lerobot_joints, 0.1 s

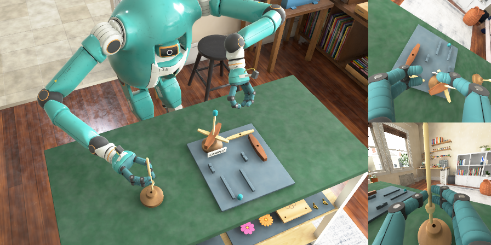R joints 12 64 -1 103 -141 -6 -67, 586 -407 919, 95 30 1, 30 -95 -1, 2, tips 0 -10 145, 12 10 147, -12 10 147. L joints 104 51 -66 110 -120 75 4, 578 15 986, 58 -25 -77, 4 -94 34, 24, tips 0 21 130, 12 -20 131, -12 -20 131. Torso joints 419. Base. Camera 1143 -679 1864, -54 40 -74, 60 80 0
{"right_j1.pos": 11.8, "right_j2.pos": 64.3, "right_j3.pos": -0.8, "right_j4.pos": 102.6, "right_j5.pos": -140.9, "right_j6.pos": -6.4, "right_j7.pos": -67.0, "right_grip.pos": 2, "right_thumb_x.pos": 0.0, "right_thumb_y.pos": -10.0, "right_thumb_z.pos": 145.4, "right_index_x.pos": 11.5, "right_index_y.pos": 9.5, "right_index_z.pos": 146.6, "right_middle_x.pos": -11.5, "right_middle_y.pos": 9.5, "right_middle_z.pos": 146.6, "left_j1.pos": 104.5, "left_j2.pos": 51.5, "left_j3.pos": -66.2, "left_j4.pos": 110.3, "left_j5.pos": -120.1, "left_j6.pos": 74.7, "left_j7.pos": 4.2, "left_grip.pos": 19, "left_thumb_x.pos": 0.0, "left_thumb_y.pos": 20.9, "left_thumb_z.pos": 129.7, "left_index_x.pos": 11.5, "left_index_y.pos": -20.0, "left_index_z.pos": 130.8, "left_middle_x.pos": -11.5, "left_middle_y.pos": -20.0, "left_middle_z.pos": 130.8, "t1.pos": 418.7, "forward.pos": 0.0, "left.pos": 0.0, "turn_left.pos": 0.0}

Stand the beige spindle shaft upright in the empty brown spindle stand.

{"right_j1.pos": 11.7, "right_j2.pos": 64.9, "right_j3.pos": -1.2, "right_j4.pos": 101.9, "right_j5.pos": -141.1, "right_j6.pos": -7.3, "right_j7.pos": -67.0, "right_grip.pos": 0, "right_thumb_x.pos": 0.0, "right_thumb_y.pos": 1.1, "right_thumb_z.pos": 140.4, "right_index_x.pos": 11.5, "right_index_y.pos": 1.8, "right_index_z.pos": 143.7, "right_middle_x.pos": -11.5, "right_middle_y.pos": 1.7, "right_middle_z.pos": 143.7, "left_j1.pos": 104.5, "left_j2.pos": 51.5, "left_j3.pos": -66.2, "left_j4.pos": 110.3, "left_j5.pos": -120.0, "left_j6.pos": 74.7, "left_j7.pos": 4.2, "left_grip.pos": 19, "left_thumb_x.pos": 0.0, "left_thumb_y.pos": 21.0, "left_thumb_z.pos": 130.3, "left_index_x.pos": 11.5, "left_index_y.pos": -20.0, "left_index_z.pos": 131.3, "left_middle_x.pos": -11.5, "left_middle_y.pos": -20.0, "left_middle_z.pos": 131.3, "t1.pos": 418.7, "forward.pos": 0.0, "left.pos": -0.2, "turn_left.pos": 0.0}
